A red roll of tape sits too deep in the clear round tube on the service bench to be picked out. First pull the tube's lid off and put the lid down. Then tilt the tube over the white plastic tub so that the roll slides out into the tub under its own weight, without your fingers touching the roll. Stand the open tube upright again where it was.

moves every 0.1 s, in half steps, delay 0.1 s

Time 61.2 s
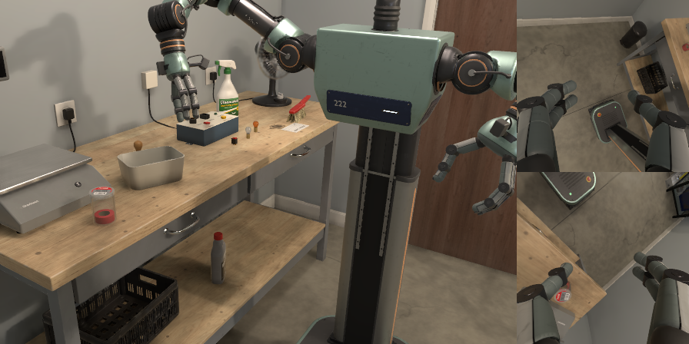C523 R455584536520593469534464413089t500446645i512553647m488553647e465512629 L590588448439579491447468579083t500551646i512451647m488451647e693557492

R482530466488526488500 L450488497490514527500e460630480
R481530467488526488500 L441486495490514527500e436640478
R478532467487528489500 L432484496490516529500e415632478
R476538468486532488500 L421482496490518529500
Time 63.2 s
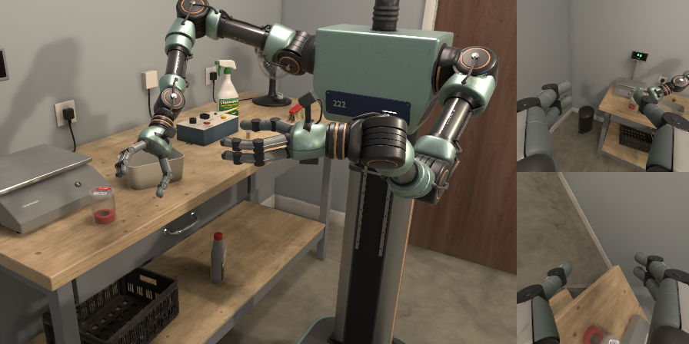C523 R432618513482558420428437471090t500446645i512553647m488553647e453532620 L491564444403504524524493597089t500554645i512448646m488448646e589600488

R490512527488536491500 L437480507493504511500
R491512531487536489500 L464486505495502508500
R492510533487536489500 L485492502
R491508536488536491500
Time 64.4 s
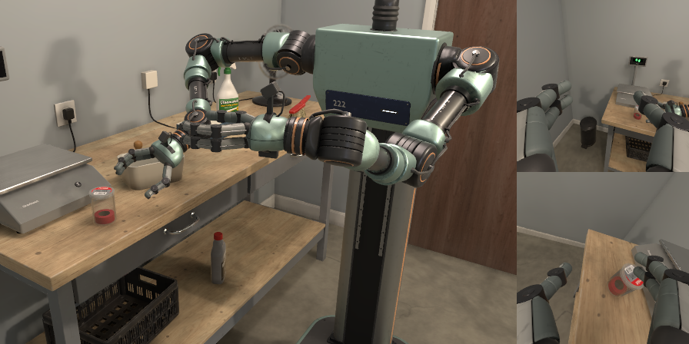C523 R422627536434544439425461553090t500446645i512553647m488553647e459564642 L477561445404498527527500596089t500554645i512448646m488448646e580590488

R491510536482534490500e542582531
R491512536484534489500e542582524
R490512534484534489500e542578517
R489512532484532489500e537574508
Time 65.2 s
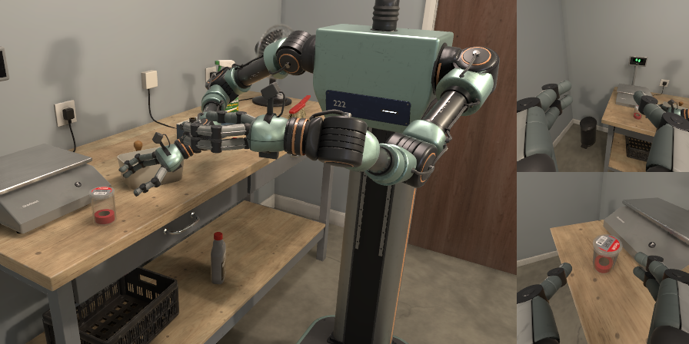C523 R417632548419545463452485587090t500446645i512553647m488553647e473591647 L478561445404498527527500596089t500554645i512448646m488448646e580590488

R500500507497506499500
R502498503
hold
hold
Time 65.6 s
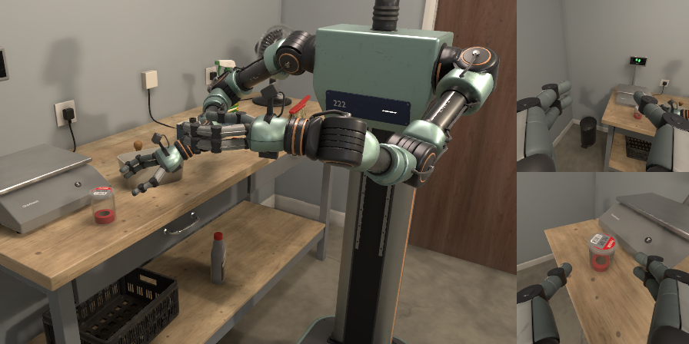C523 R417633549418545465455487588090t500446645i512553647m488553647e474593647 L477561445404498527527500596089t500554645i512448646m488448646e580590488

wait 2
R504494502 L505496501
L507494503
R505494501
hold
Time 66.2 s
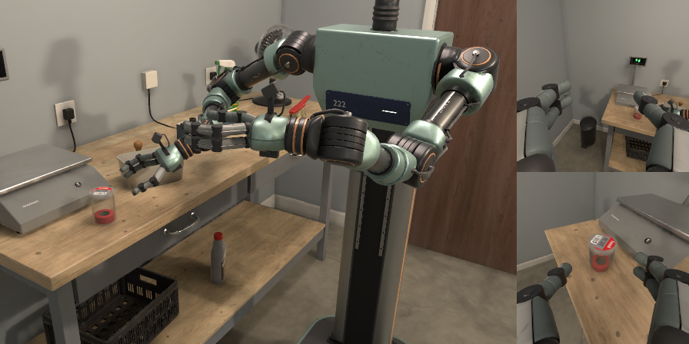C523 R417633549418545465455487588090t500446645i512553647m488553647e474592647 L478560446404498527527500596089t500554645i512448646m488448646e580590488

R504496502
hold
R498498501t500508500i500496499m500496499
R491502496
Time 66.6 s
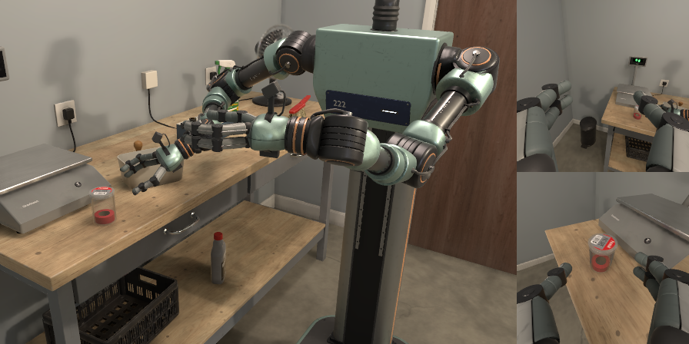C523 R417632549418545465455487588088t500447645i512552647m488552647e473591647 L478560446404498527527500596089t500554645i512448646m488448646e580590488

R478506487t500506500i500496500m500496500
R464510479t500501500i500495500m500495500
R452514475i500494500m500494500
R447512473t500501500
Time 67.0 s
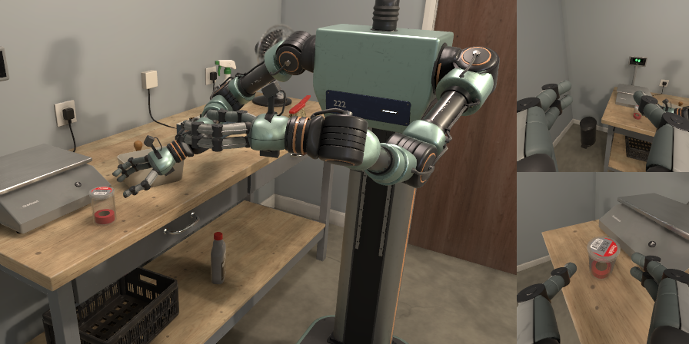C523 R409635545418546465455487588076t500452645i512546646m488546646e477602642 L478560446404498527527500596089t500554645i512448646m488448646e580590488

R452508478t500502500i500495500m500495500
R462504483t500503500i500495500m500495500
R478500490t500503500i500495500m500495500 L505498501
R488498495t500504500i500495500m500495500
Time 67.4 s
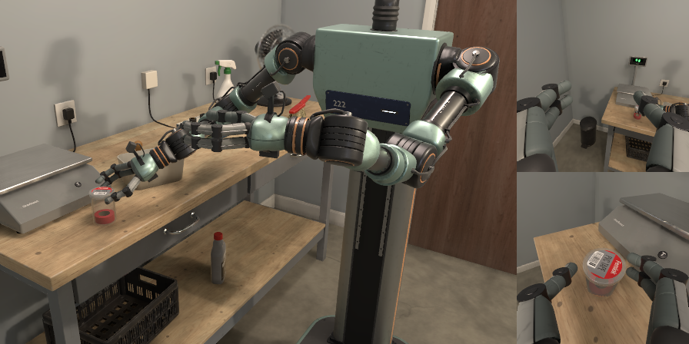C523 R400637541418546465455487588068t500455645i512541646m488541646e478607635 L478560445404498527527500596089t500554645i512448646m488448646e580590488

R495498499t500505500i500495500m500495500
R500496500t500505500i500495500m500495500
Rt500505500i500495500m500495500
Rt500500501i500495500m500500501
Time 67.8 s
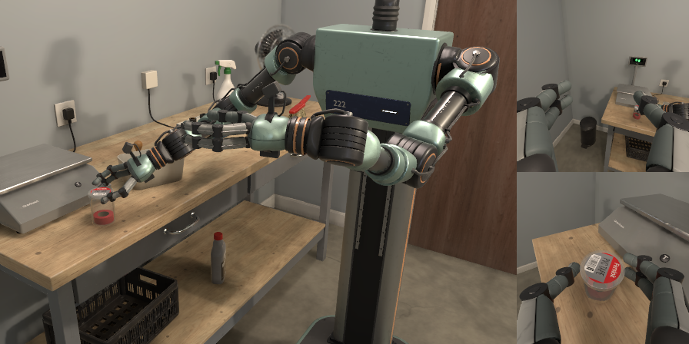C523 R399637540418545465455487588060t500459645i512535646m488537646e478608634 L478560445404498527527500596089t500554645i512448646m488448646e580590488

Rt500499500i500495500m500501500
Ri500495500
Ri500495500
Ri500495500
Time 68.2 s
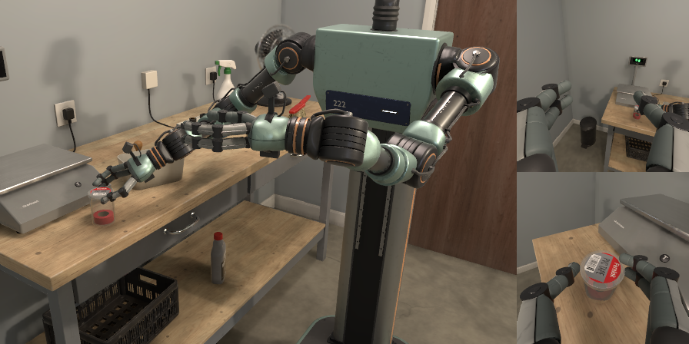C523 R399637540418545465455487588059t500458646i512530646m488538647e478608634 L478560445404498527527500596089t500554645i512448646m488448646e580590488

Ri500495500
Ri500495500
Ri500495500
Ri500495500
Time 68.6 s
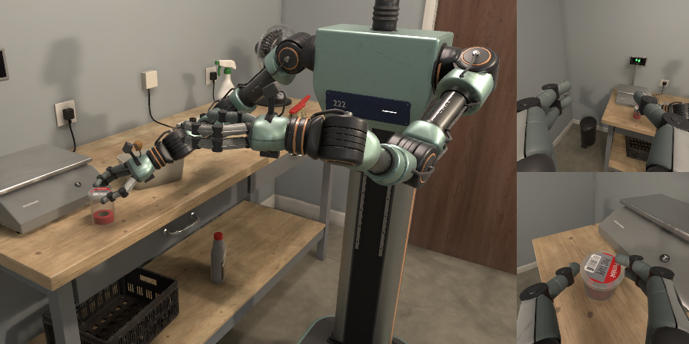C523 R399637540418545465455487588056t500458645i512524646m488538647e478608634 L478560445404498527527500596089t500554645i512448646m488448646e580590488

Ri500495500
Ri500495500
Ri500495500
Ri500495500
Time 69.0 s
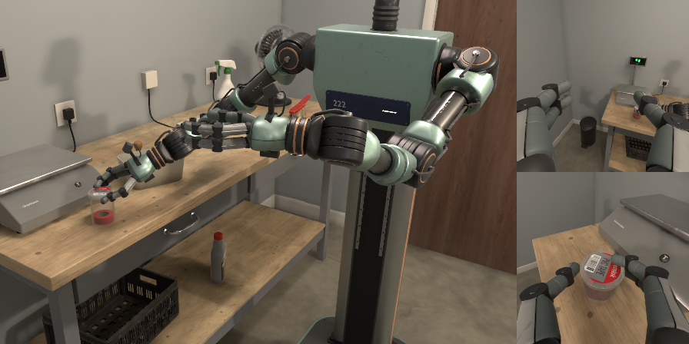C523 R399637540418545465455487588053t500458645i512518646m488538647e478608634 L478560445404498527527500596089t500554645i512448646m488448646e580590488

Ri500495500
Ri500495500
Ri500495500
Ri500495500
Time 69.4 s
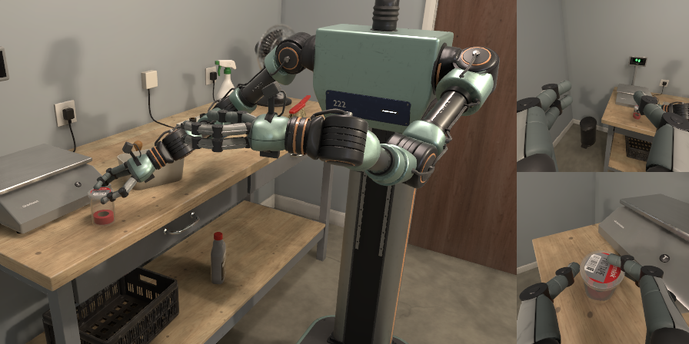C523 R399637540418545465455487588050t500458645i512513647m488538647e478608634 L478560445404498527527500596089t500554645i512448646m488448646e580590488

Ri500495500
Ri500495500
Ri500495500
Rt500504500i500498499m500497500
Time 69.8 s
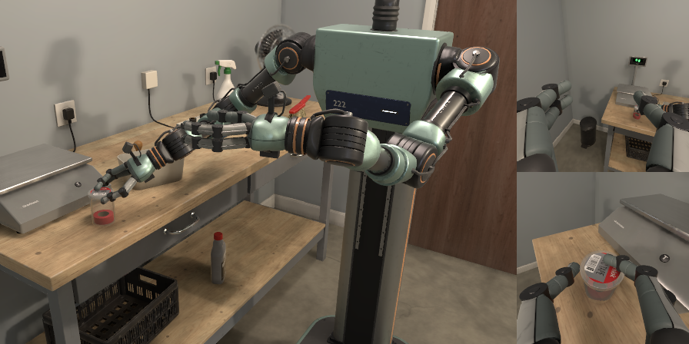C523 R399637540418545465455487588048t500458645i512508647m488538647e478608634 L478560445404498527527500596089t500554645i512448646m488448646e580590488

R503494501t500517497i500490495m500487498
R503488501t500528494i500483491m500479496
R505478497t500531491i500482490m500474494
R512466488499498498500t500528492i500486493m500470493
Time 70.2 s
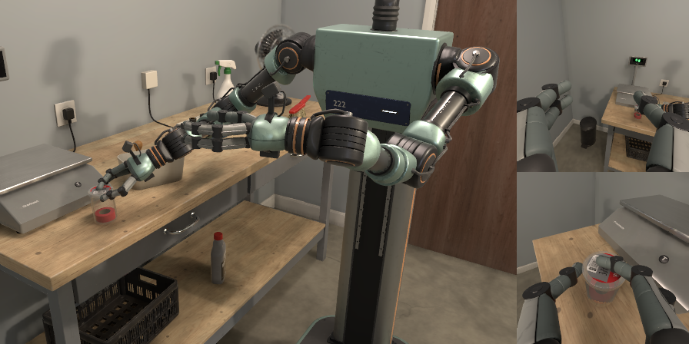C523 R399635540418545465455487588032t500467644i512493640m488540647e477607635 L478560445404498527527500596089t500554645i512448646m488448646e580590488

R519454473499494498500t500526492i500493498m500465491
R527444456496490498500i500498501m500463490
R538436438495488496500t500525492
R546434428494486494500
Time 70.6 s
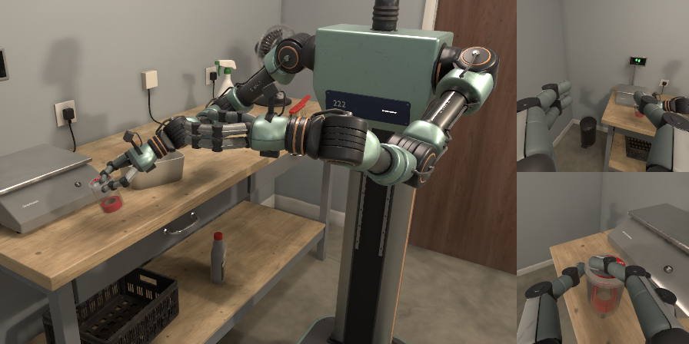C523 R405624531422546459449490585029t500468644i512489639m488540647e475608630 L478560446404498527527500596089t500554645i512448646m488448646e580590488

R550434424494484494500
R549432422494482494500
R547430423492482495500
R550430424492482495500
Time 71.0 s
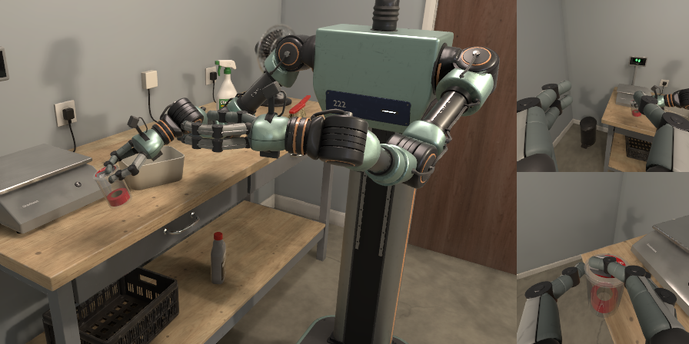C523 R414611514429548448439496579029t500469644i512489639m488540647e477615614 L478560445404498527527500596089t500554645i512448646m488448646e580590488

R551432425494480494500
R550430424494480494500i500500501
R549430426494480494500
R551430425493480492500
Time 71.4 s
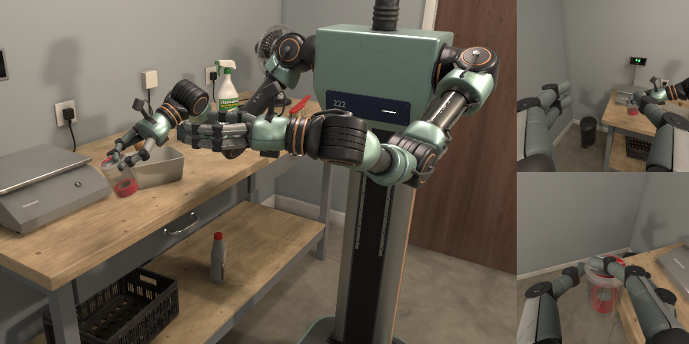C523 R425597498440548436428502570029t500469644i512489640m488540647e481618593 L478560445404498527527500596089t500554645i512448646m488448646e580590488

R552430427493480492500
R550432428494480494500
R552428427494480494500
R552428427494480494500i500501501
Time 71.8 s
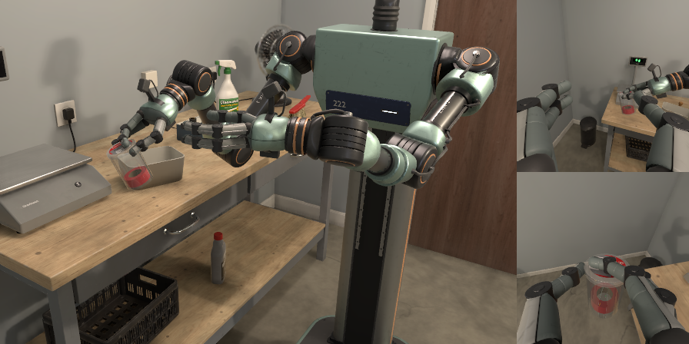C523 R435582481452548426419509558029t500469644i512489640m488540647e485614572 L478560445404498527527500596089t500554645i512448646m488448646e580590488

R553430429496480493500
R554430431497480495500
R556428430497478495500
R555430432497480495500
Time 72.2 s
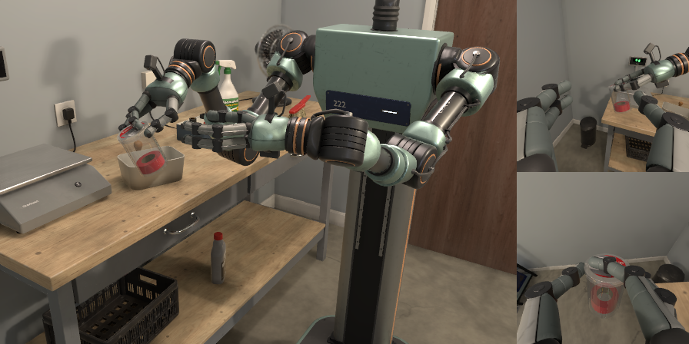C523 R446568466466548419412513545029t500469644i512489640m488540647e490605553 L478560445404498527527500596089t500554645i512448646m488448646e580591488

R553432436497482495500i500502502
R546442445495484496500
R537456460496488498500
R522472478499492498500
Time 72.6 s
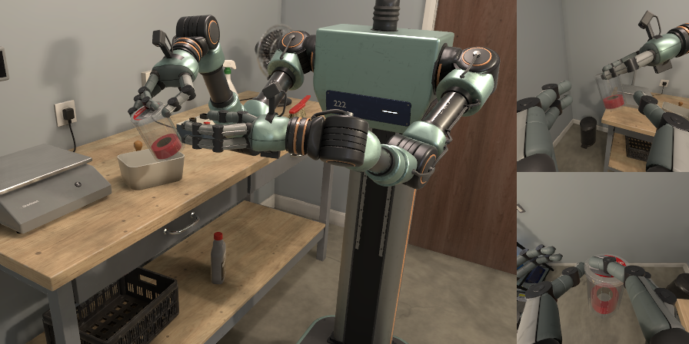C523 R456556453477547415408517535029t500469644i512489640m488540647e493594542 L478560445404498527527500596089t500554645i512448646m488448646e580591488

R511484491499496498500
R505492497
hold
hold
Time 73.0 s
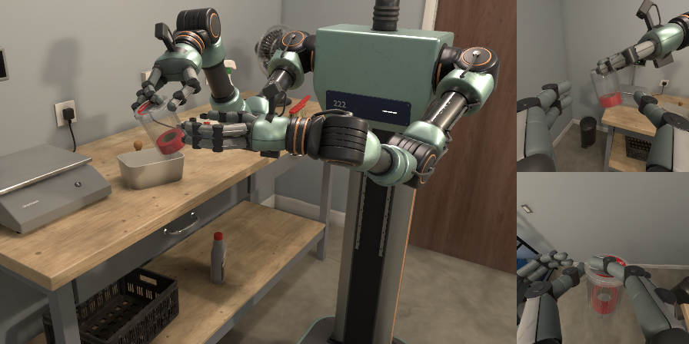C523 R457555452479547414407518533029t500469644i512489640m488540647e494592540 L478560445404498527527500596089t500554645i512448646m488448646e580591488

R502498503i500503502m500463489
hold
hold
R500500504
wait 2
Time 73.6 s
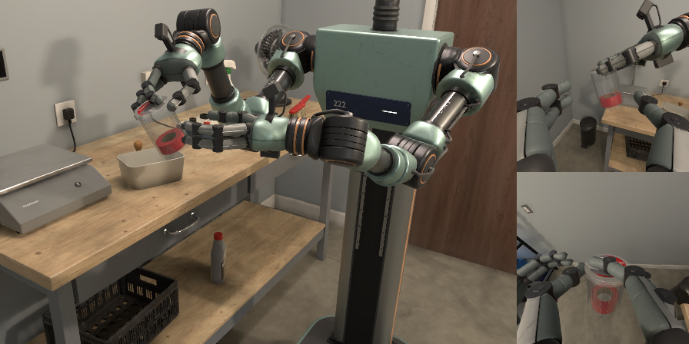C523 R457555452479547414407518533029t500469644i512490640m488540647e493593541 L478560445404498527527500596089t500554645i512448646m488448646e580591488

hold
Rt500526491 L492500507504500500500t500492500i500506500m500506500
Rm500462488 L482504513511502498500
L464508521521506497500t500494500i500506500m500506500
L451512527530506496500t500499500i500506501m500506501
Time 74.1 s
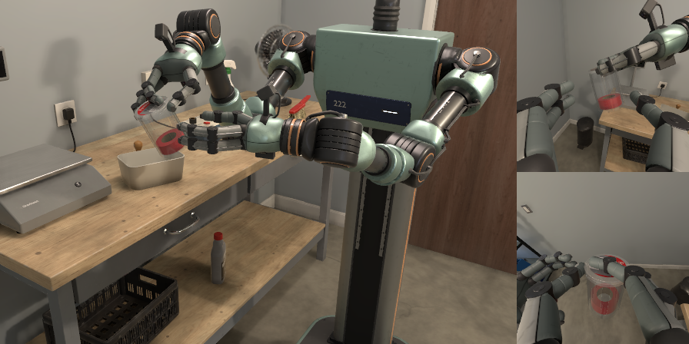C523 R457555452478547414407518533028t500469644i512490640m488540647e493593541 L474561447404497529529491595077t500547645i512453646m488453646e578589489

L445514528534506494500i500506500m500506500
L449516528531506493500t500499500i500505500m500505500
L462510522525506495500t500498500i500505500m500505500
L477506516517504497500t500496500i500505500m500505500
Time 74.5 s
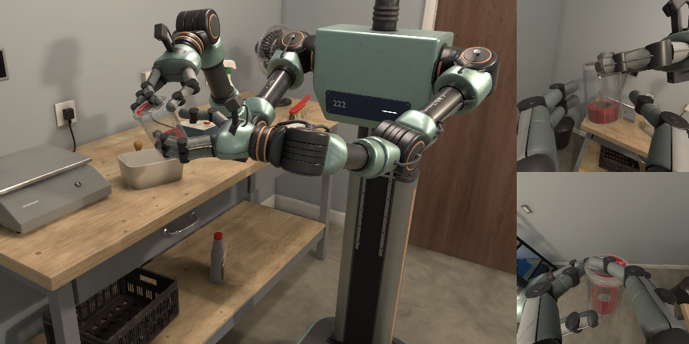C523 R457555452479547414407518533028t500469644i512490640m488540647e493593541 L464565452405495532532471590072t500547646i512458646m488458646e574584490

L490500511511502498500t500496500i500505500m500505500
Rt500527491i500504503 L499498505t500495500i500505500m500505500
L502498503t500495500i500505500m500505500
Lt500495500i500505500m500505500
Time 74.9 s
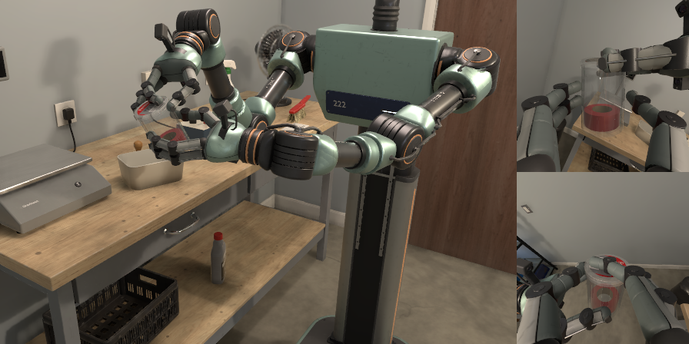C523 R457555452479547414407518533028t500469644i512490640m488540647e493593541 L461565453406494533533465588060t500541646i512464646m488464646e572580490

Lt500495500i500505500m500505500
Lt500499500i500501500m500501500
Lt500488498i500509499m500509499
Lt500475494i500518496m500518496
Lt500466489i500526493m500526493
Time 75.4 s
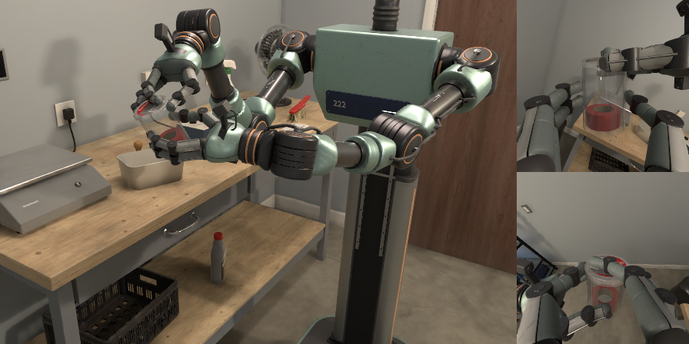C523 R457555452479547414407518533028t500469644i512490641m488540647e493593541 L461565453406494533533465588054t500537645i512466647m488467647e572580490

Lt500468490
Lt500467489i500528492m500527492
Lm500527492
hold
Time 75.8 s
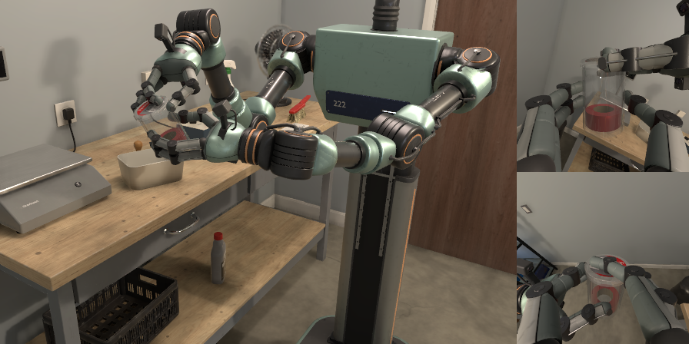C523 R457555452478547414407518533028t500469644i512490641m488540647e494593541 L460565453406494533533465588051t500535645i512467646m488468646e572580490

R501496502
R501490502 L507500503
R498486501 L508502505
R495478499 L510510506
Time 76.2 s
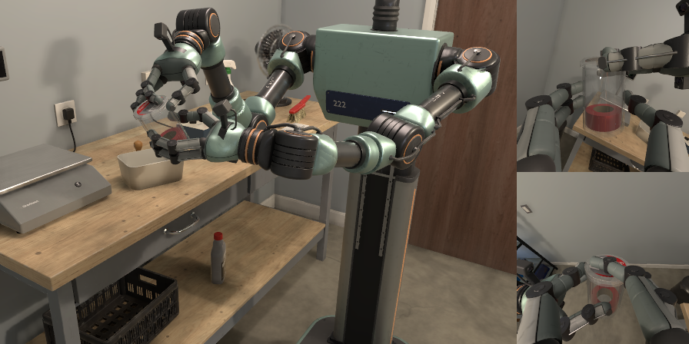C523 R457554452479548415408518533029t500469644i512490641m488540646e493592540 L461565453406493532533465588051t500535645i512467646m488468646e572580490

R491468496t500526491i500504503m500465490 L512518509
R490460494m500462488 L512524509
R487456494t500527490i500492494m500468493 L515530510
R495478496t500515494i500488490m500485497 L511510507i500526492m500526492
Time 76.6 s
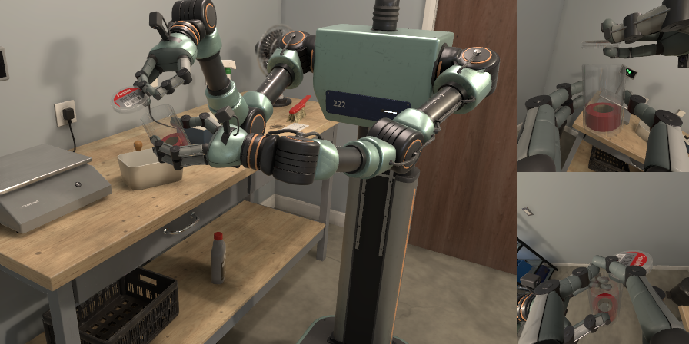C523 R455549451479547414407518533000t500490638i512494643m488508638e491587539 L462569454406494533533465588051t500535645i512467646m488468646e573584492

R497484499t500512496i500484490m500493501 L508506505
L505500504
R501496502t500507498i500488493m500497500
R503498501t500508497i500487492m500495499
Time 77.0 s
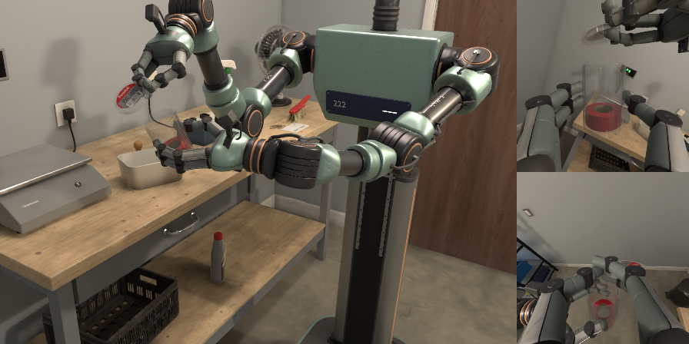C523 R454547450479547414407518533000t500493639i512493643m488505641e490585538 L462570455406494533533465588050t500535645i512467646m488468646e573585492

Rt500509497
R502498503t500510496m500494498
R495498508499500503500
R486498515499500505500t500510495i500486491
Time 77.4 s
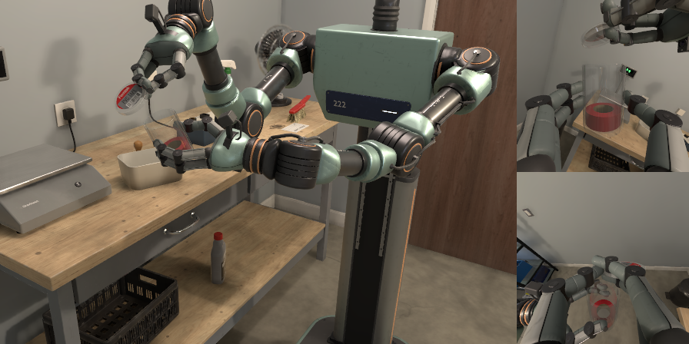C523 R453547451478547414407517533000t500493639i512493643m488505641e489585539 L463570454406494533533465588050t500535645i512467646m488468646e573585492

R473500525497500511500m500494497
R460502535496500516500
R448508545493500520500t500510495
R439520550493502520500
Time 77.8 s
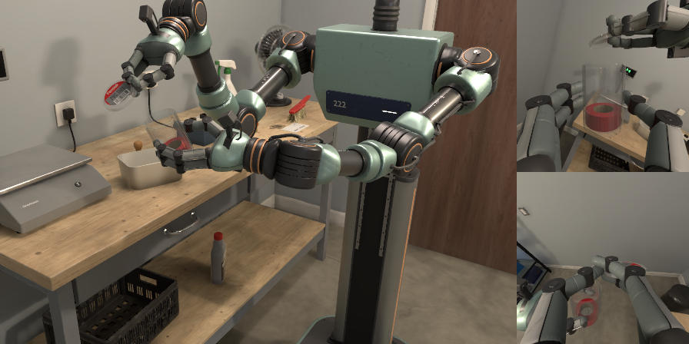C523 R445548457473542413406508533000t500493639i512493643m488505641e483590546 L463570454406494533533465588050t500535645i512467646m488468646e573585492

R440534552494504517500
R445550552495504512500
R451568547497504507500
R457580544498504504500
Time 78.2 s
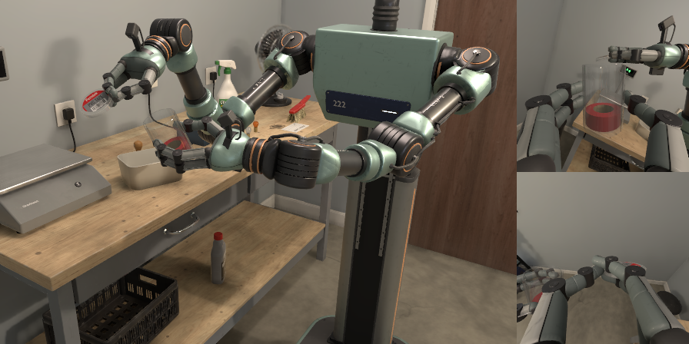C523 R432558468468536413406501535000t500493639i512493643m488505641e476600562 L462570455406494533533465588050t500535645i512467646m488468646e573585492

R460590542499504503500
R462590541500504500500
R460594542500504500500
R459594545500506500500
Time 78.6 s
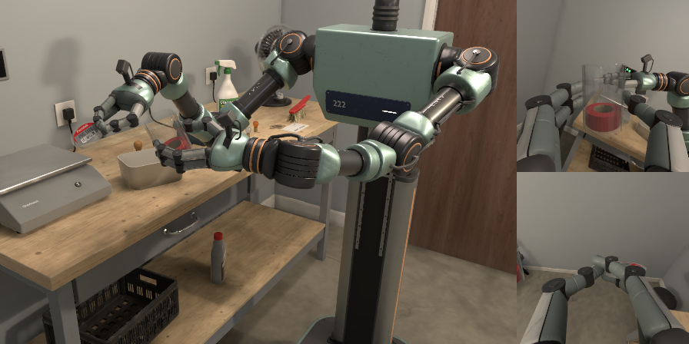C523 R423578476465535413407500538000t500493639i512493643m488505641e472608582 L462570455406494533533465588050t500535645i512467646m488468646e573585492

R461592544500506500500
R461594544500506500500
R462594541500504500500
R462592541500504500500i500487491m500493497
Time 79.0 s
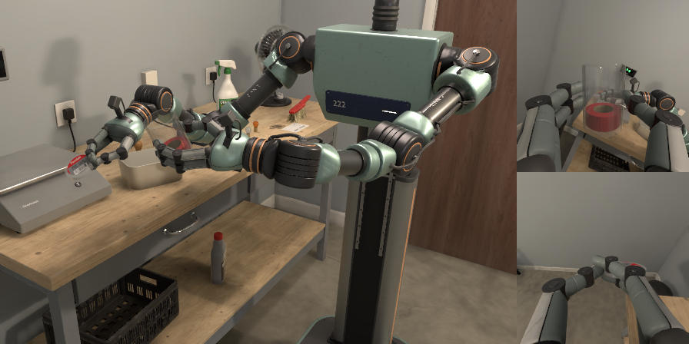C523 R414599486462535415409500541000t500493639i512493643m488505641e472611598 L462570455406494533533465588050t500535645i512467646m488468646e573585492

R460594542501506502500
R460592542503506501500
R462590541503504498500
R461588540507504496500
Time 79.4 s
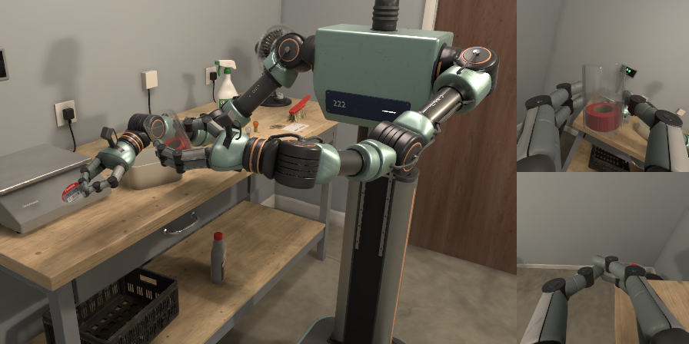C523 R405619494459537417410500544000t500493639i512493643m488504641e473612608 L462570455406494533533465588050t500535645i512467646m488468646e573585492

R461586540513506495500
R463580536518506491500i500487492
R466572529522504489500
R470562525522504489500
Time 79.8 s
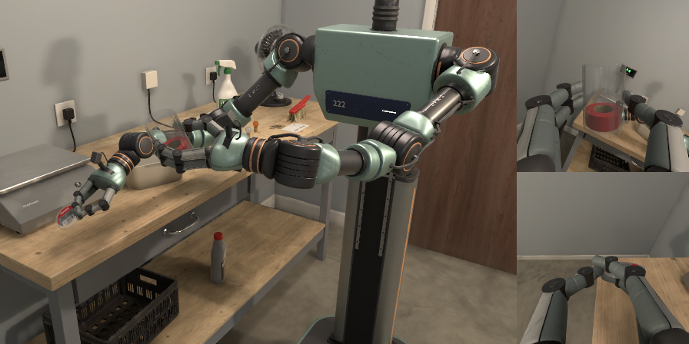C523 R396637502459549423412500547000t500493639i512493643m488504641e473612607 L462570455406494533533465588050t500535645i512467646m488468646e573585492

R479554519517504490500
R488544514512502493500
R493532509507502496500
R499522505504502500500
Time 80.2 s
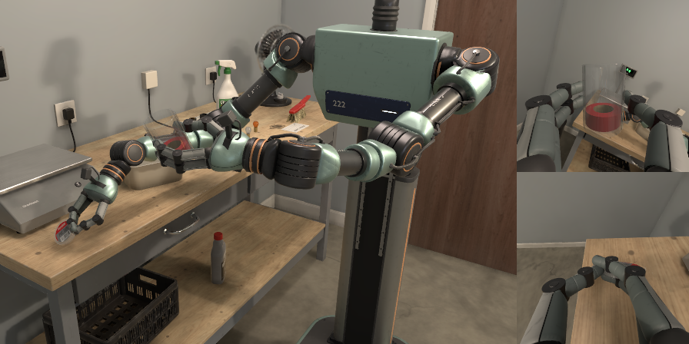C523 R392647505460558428413500549000t500493639i512493643m488504641e473612603 L462570455406494533533465588050t500535645i512467646m488468646e573585492

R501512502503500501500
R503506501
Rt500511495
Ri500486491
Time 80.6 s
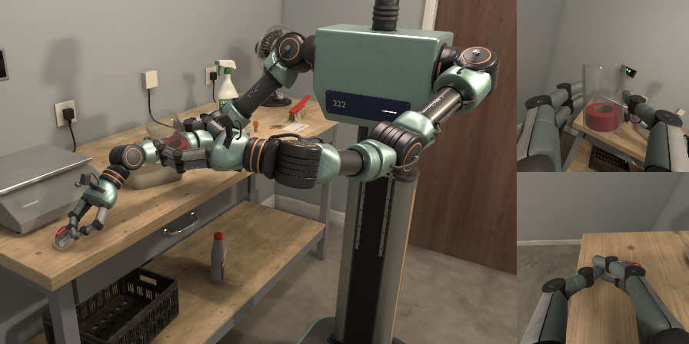C523 R392650505460559429413500549000t500493639i512493644m488503641e473612602 L462570455406494533533465588050t500535645i512467646m488468646e573585492

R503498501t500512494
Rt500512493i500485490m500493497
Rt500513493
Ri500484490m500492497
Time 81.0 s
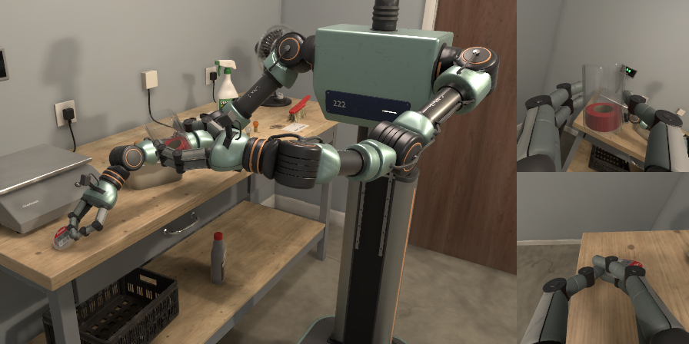C523 R392650505460559430413500549000t500495639i512494644m488501640e473612602 L462570455406494533533465588050t500535645i512467646m488468646e573585492

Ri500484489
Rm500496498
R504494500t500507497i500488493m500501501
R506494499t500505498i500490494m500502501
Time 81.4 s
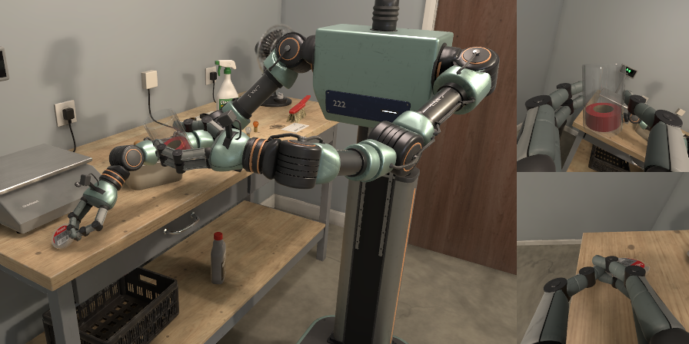C523 R392650505460559429413500549000t500495640i512494644m488499640e473612602 L462570455406494533533465588050t500535645i512467646m488468646e573585492

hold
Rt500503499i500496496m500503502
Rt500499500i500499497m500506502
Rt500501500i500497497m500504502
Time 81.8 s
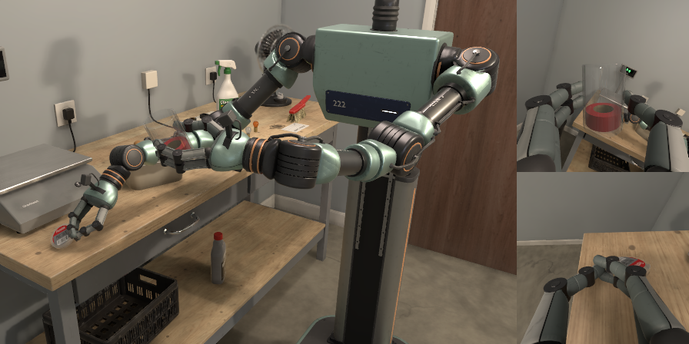C523 R392650505460559429413500549000t500494640i512496644m488503642e473612602 L462570455406494533533465588050t500535645i512467646m488468646e573585492

R504498502t500494502i500504500m500509503
R505502504t500475506i500528505m500526505
R510506506t500461507i500545505m500542504
R514508508t500458503i500548502m500536502
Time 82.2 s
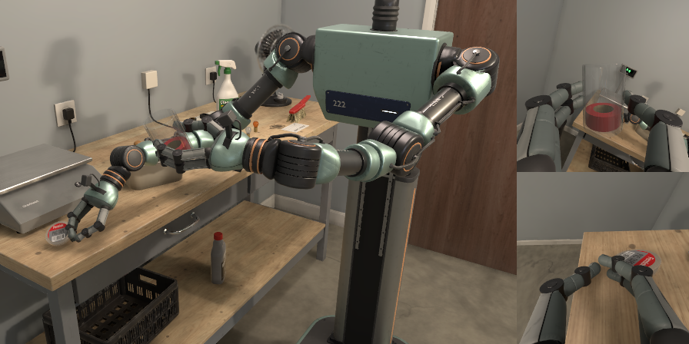C523 R393651505460559430413500549031t500474646i512517648m488527647e474613602 L462570455406494533533465588050t500535645i512467646m488468646e573585492

R522506513t500472500i500540498m500533498
R529504518i500534493m500523496
R537500522i500526493m500516496
R541494527i500518494m500507498
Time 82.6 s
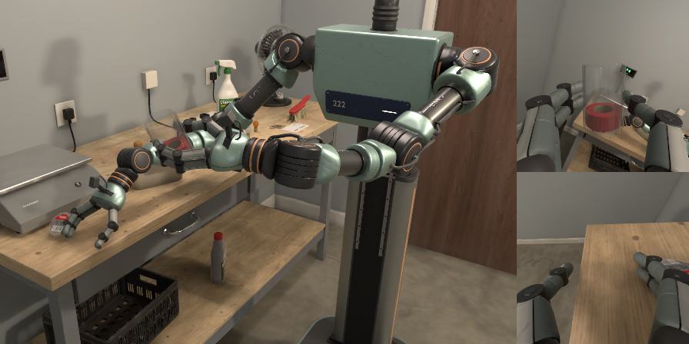C523 R398653509460559430413500549097t500447646i512559645m488563644e476614609 L462570455406494533533465588050t500535645i512467646m488468646e573585492

R540482525m500501500
R539468519i500503499m500496502
R532456511i500497501m500493502
R526452505i500494503m500492502
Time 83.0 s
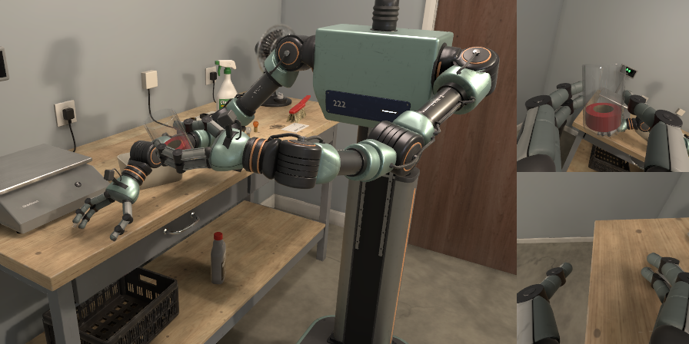C523 R406647513460559430413500549101t500446646i512567642m488562645e476613618 L462570455406494533533465588050t500535645i512467646m488468646e573585492

R517464501i500489504m500492502
R508480502i500488504m500494501
hold
R503496501
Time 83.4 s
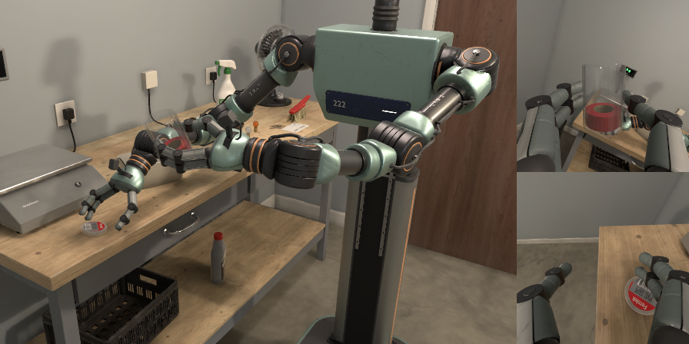C523 R407642513460559429413500549092t500446646i512556646m488554646e475611621 L462570455406494533533465588050t500535645i512467646m488468646e573585492

hold
R503496501
Ri500499500
R507500512
